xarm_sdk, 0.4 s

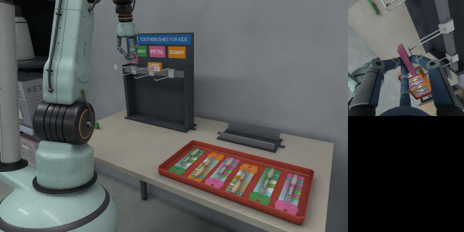R 435 193 376, 11 5 -99, 52 -85 1, 9, tips 0 -12 144, 15 8 147, -9 1 143. Base. Camera -379 -583 493, 78 53 -34, 55 -83 -3
arm.set_servo_cartesian([434.9, 193.0, 375.7, 179.3, -6.8, 31.3])
arm.set_gripper_position(53)
arm.move_thumb(0.0, -11.8, 144.2)
arm.move_index(14.5, 8.2, 147.5)
arm.move_middle(-8.7, 0.9, 143.0)
base.move(0.0, 0.0, 0.0)

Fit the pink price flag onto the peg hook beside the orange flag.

arm.set_servo_cartesian([429.0, 192.7, 374.2, 180.4, -6.8, 31.6])
arm.set_gripper_position(0)
arm.move_thumb(0.0, -8.5, 142.6)
arm.move_index(2.2, -0.6, 140.5)
arm.move_middle(-3.9, 2.8, 141.0)
base.move(0.1, -0.1, 0.0)
